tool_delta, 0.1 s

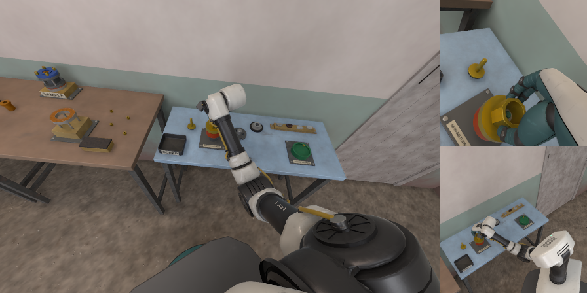R 14 528 540, 1 100 0, -37 0 93, 37, tips 17 20 124, 24 72 126, 6 72 125, -10 41 58, -21 40 53. Base. Head -30 45. Camera 656, 6 80 60, 100 -8 0

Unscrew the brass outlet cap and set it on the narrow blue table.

R500500500499501449486t500522495i499489498m500489497r499501499l500501498 B500500500
